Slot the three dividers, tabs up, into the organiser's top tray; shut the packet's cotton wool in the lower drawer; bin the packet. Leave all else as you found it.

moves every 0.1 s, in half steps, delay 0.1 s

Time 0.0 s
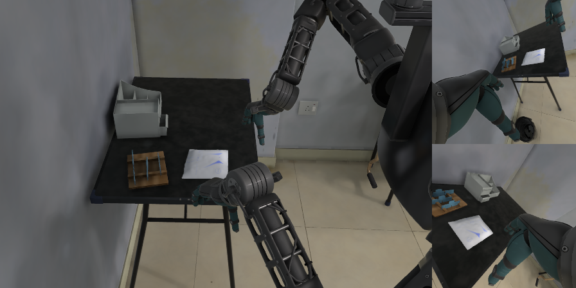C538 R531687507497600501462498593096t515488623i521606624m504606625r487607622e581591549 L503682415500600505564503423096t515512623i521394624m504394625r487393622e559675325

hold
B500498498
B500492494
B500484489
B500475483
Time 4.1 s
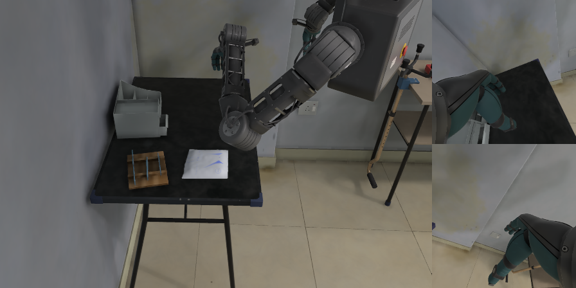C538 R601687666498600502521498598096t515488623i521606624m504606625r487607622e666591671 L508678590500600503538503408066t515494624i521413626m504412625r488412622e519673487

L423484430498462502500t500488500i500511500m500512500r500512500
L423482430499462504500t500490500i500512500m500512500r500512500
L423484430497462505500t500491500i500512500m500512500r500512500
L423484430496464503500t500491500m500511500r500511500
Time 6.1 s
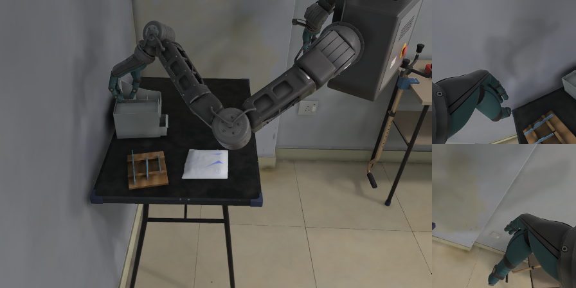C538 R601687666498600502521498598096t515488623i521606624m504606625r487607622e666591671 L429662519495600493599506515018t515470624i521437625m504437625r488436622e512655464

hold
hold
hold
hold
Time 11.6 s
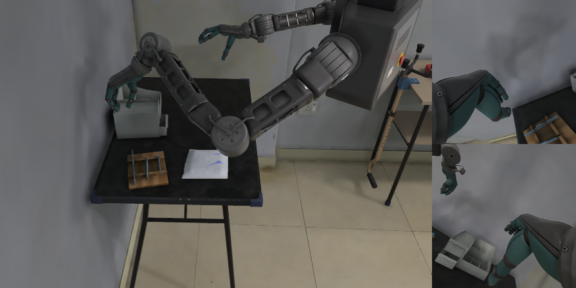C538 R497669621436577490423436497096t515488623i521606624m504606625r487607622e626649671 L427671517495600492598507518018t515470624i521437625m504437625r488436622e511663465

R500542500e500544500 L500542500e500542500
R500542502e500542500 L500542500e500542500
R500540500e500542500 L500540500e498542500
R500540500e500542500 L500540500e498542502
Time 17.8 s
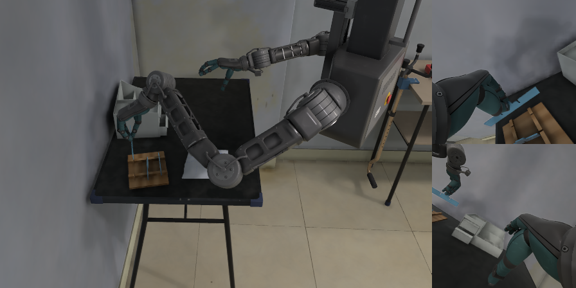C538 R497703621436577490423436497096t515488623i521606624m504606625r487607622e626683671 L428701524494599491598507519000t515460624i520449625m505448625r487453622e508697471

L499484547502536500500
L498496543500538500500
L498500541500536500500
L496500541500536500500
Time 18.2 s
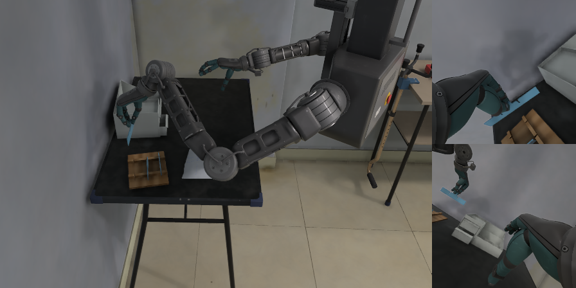C538 R497703621436577490423436497096t515488623i521606624m504606625r487607622e626683671 L427695533493599493600507496000t515460624i520449625m505448625r487453622e505695475

L496500541502538500500
L498500541502538500500
L498500541500536502500
L498500541500536502500
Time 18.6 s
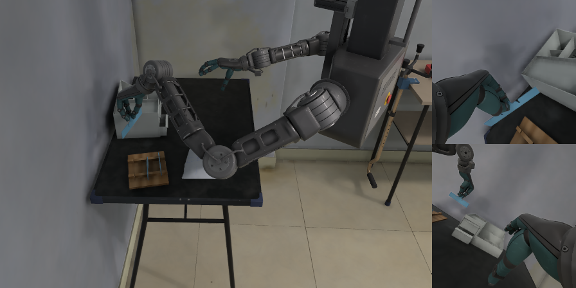C538 R497703621436577490423436497096t515488623i521606624m504606625r487607622e626683671 L427695542491600496595507469000t515460624i520449625m505448625r487453622e505695477

L498500541502538500500
L498500541502538500500
L496502543500538500500
L496500543500536500500
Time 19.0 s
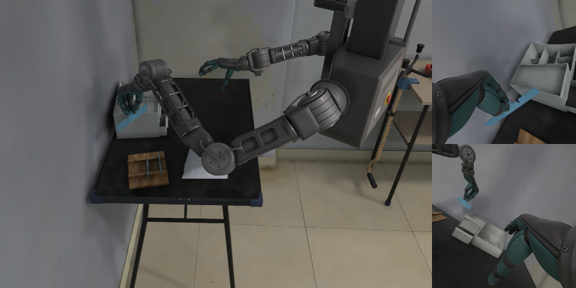C538 R497703621436577490423436497096t515488623i521606624m504606625r487607622e626683671 L426695551490599499583508445000t515460624i520449625m505448625r487453622e504694480

L498500541500536500500
L498500541502538500500
L498502541502538500500
L498500541500536502500
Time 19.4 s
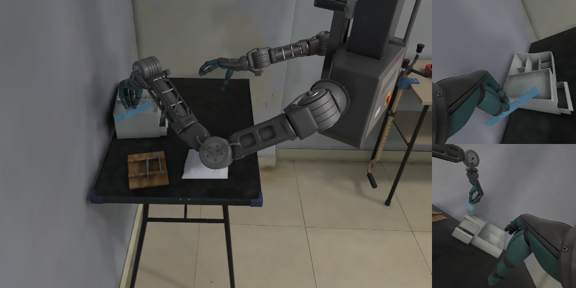C538 R497703621436577490423436497096t515488623i521606624m504606625r487607622e626683671 L426695560490599501565508425000t515460624i520449625m505448625r487453622e502692486

L496500541500536502500
L496500543500538500500
L496500541502538500500
L498500541500536500500
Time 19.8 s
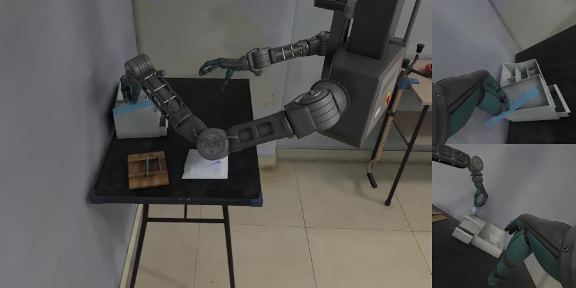C538 R497703621436577490423436497096t515488623i521606624m504606625r487607622e626683671 L425695568490599504543508410000t515460624i520449625m505448625r487453622e500689493

L498500541500536500500
L498502539500534500500
L496510531500528502500
L499516522500520502500
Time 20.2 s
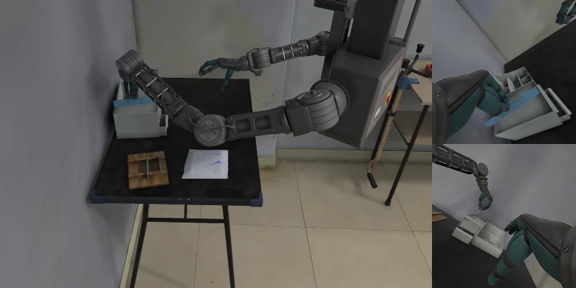C538 R497703621436577490423436497096t515488623i521606624m504606625r487607622e626683671 L424695577492599507518508402000t515460624i520449625m505448625r487453622e498682503

L502512512500510500500
hold
hold
hold
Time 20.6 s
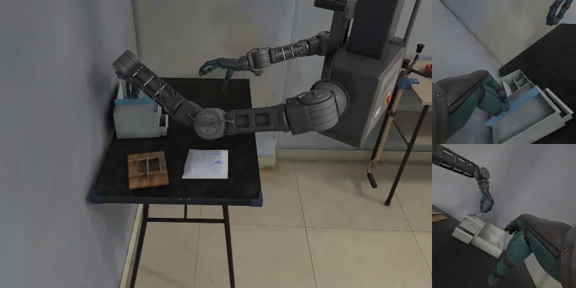C538 R497703621436577490423436497096t515488623i521606624m504606625r487607622e626683671 L424698580492599508509508401000t515460624i520449625m505448625r487453622e498680507

hold
L499500504501502496500
L499502508503504492500
L499504508503502492500
L498508502
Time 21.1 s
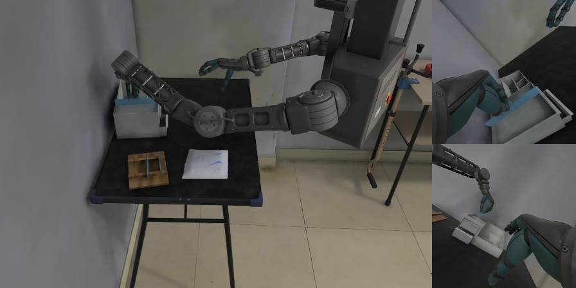C538 R497703621436577490423436497096t515488623i521606624m504606625r487607622e626683671 L424698581495600509508509401000t515460624i520449625m505448625r487453622e498679509

L500506500500500498500
L500504500
L494502501
L490502499
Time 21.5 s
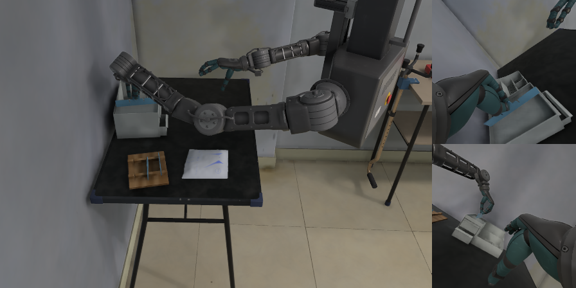C538 R497703621436577490423436497096t515488623i521606624m504606625r487607622e626683671 L424699581498600509508509401000t515460624i520449625m505448625r487453622e498678510

L494504499500500502500
L498506498499500504500
L502508500499500506500
L502508500
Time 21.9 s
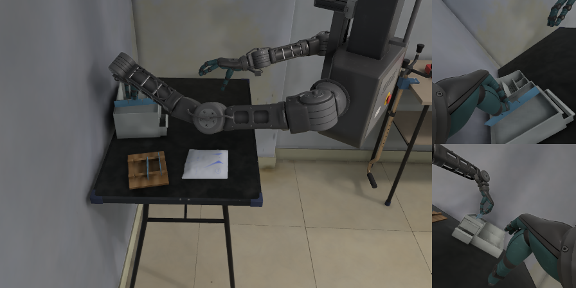C538 R497703621436577490423436497096t515488623i521606624m504606625r487607622e626683671 L423700581496600509508509401000t515460624i520449625m505448625r487453622e498677510

L502508500501500504500
L502508500501500504500
L502512500499500504500
L502514500t503480492m500508495
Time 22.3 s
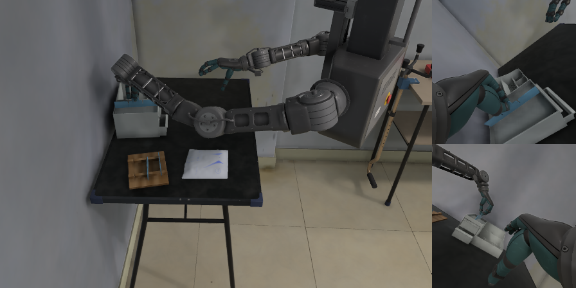C538 R497703621436577490423436497096t515488623i521606624m504606625r487607622e626683671 L423701581493599509507509401000t515460624i520449625m505448625r487453622e498680508

L502516500
L502516500
hold
hold
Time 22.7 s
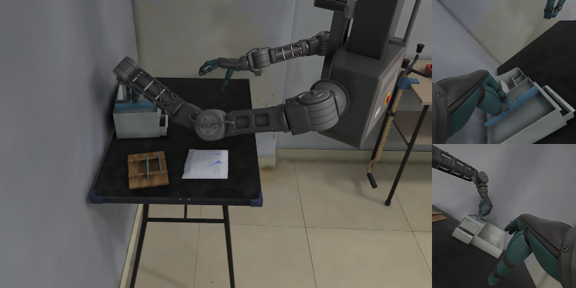C538 R497703621436577490423436497096t515488623i521606624m504606625r487607622e626683671 L424704581492599508507509401000t515460624i520449625m505449625r487453622e499682508

L500504498
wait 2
L500504500t502490497i500507498m500504499
L498504500t499500500i500501500m500501500
Lt500502500i500498500m500498500r500498500
L500502500t500504499i499496499m500496499r500495500
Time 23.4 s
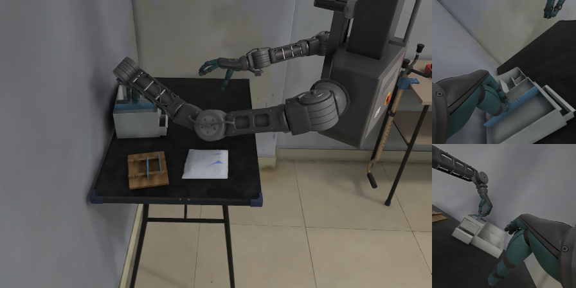C538 R497703621436577490423436497096t515488623i521606624m504606625r487607622e626683671 L424704581492599508507509401000t515461625i520448626m505448625r487453622e499682508

L500496500t500509499i500488499m500489500r500488500
L500486500t500509500i500487499m500490500r500485500
L500472500t500505500i501492500
L500466500i501498500
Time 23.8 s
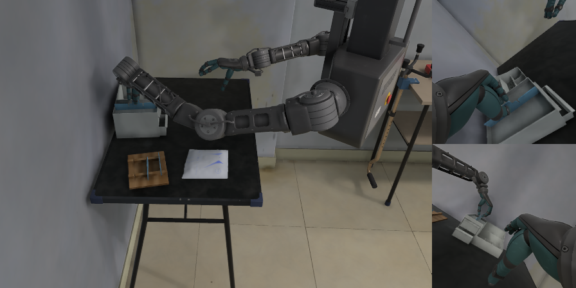C538 R497703621436577490423436497096t515488623i521606624m504606625r487607622e626683671 L424703581492599508507509401016t515469624i520438625m505439625r487442622e499682508

L500476500i501501501
L500490500t500499501
hold
Li500501500
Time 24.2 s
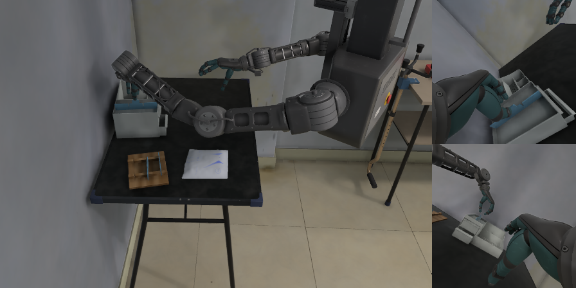C538 R497703621436577490423436497096t515488623i521606624m504606625r487607622e626683671 L424698581492599508507509401019t515470624i521436626m505437625r487436622e498679508

L500498498
L502480484500494500500
L505464467500488500500
L508472456500476500500
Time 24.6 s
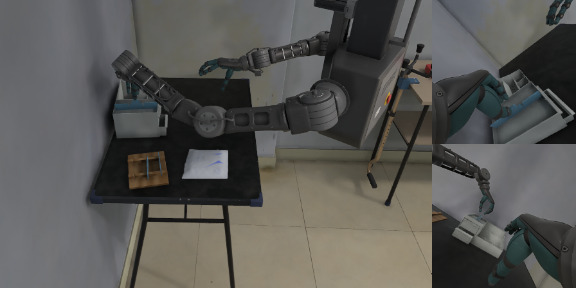C538 R497703621436577490423436497096t515488623i521606624m504606625r487607622e626683671 L424697580492599508508509401018t515470625i521437626m505437625r487436622e498680507

L512492456500468500500
L514506458500462500500
L516504457500462500500e511534438
L514504456500462500500e512526440
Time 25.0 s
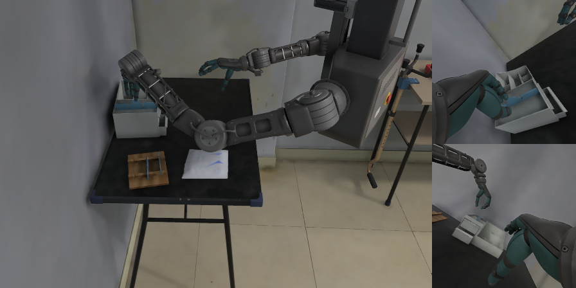C538 R497703621436577490423436497096t515488623i521606624m504606625r487607622e626683671 L426694571490599506529509405018t515470625i521437626m505437625r487436622e499687496

L514504456500462500500
L514504456500462498500
L514504458500462498500
L514502458500462500500
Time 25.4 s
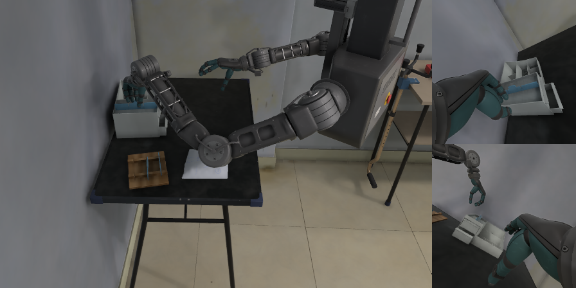C538 R497703621436577490423436497096t515488623i521606624m504606625r487607622e626683671 L429695562489599503554509416018t515470625i521437626m505437625r487436622e502692485

L514502456500462500500
L514504456500462498500
L514504458500462498500
L514504456500462500500
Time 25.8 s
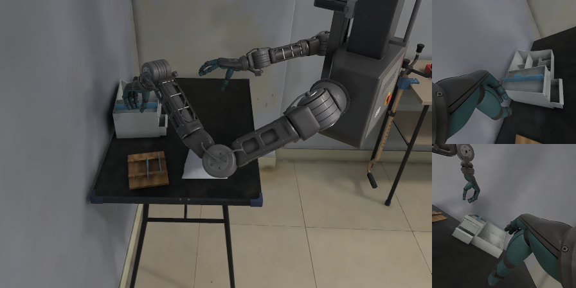C538 R497703621436577490423436497096t515488623i521606624m504606625r487607622e626683671 L432695552489599500575508435018t515470625i521437626m505437625r487436622e505695476

L514504456500462500500
L514504456498462498500
L512504458498462498500
L512504458500462500500
